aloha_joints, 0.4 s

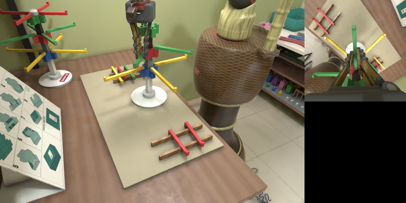R joints -20 13 19 101 0 47 139, 539 182 289, 0 0 -100, 87 -49 0, 11. Torso joints 262. Base. Camera 685 897 634, -20 -76 -62, -97 25 0
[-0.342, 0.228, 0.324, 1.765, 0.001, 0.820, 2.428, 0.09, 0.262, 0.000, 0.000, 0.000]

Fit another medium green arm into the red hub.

[-0.342, 0.229, 0.323, 1.763, 0.001, 0.822, 2.430, 0.17, 0.262, 0.000, 0.000, 0.000]
